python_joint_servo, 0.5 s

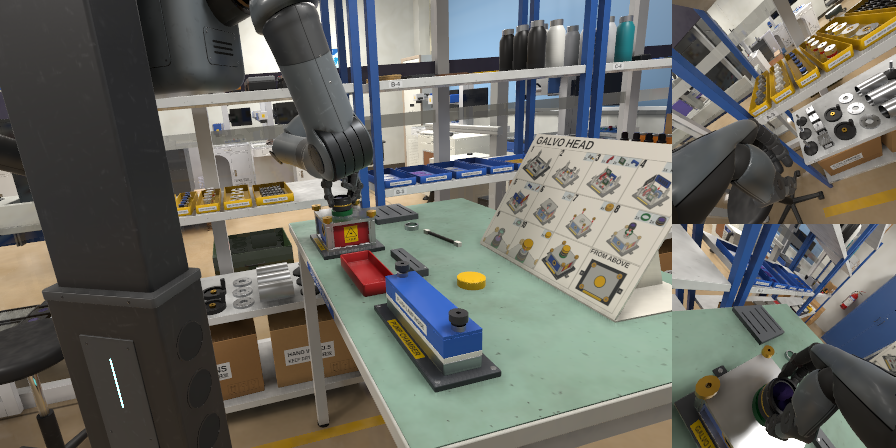R joints -2 22 -39 107 -20 -86 82, 466 -187 128, 0 1 -100, 76 -65 -1, 46, tips 16 14 124, 26 77 124, 6 76 125, -14 43 56. L joints -39 49 -23 121 -19 -59 96, 300 375 89, 0 -1 -100, -71 -70 1, 12, tips 16 -32 123, 25 -61 124, 6 -61 125, -13 -40 67. Torso joints 860. Base. Camera -589 -522 377, 91 31 -28, 30 -95 -8
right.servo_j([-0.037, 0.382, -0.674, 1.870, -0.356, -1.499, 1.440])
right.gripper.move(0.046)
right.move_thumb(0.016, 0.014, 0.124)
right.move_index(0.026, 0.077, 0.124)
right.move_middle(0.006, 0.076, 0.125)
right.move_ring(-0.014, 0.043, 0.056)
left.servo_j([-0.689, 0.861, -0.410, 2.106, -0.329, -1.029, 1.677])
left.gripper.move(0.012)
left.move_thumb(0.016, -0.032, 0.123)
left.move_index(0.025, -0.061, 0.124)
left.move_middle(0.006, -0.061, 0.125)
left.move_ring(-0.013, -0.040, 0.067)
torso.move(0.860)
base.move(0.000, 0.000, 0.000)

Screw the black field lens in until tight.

right.servo_j([0.058, 0.194, -0.636, 1.696, -0.439, -1.791, 1.776])
right.gripper.move(0.031)
right.move_thumb(0.019, 0.031, 0.122)
right.move_index(0.025, 0.070, 0.123)
right.move_middle(0.006, 0.070, 0.124)
left.servo_j([-0.686, 0.860, -0.411, 2.103, -0.329, -1.028, 1.676])
left.move_middle(0.006, -0.061, 0.124)
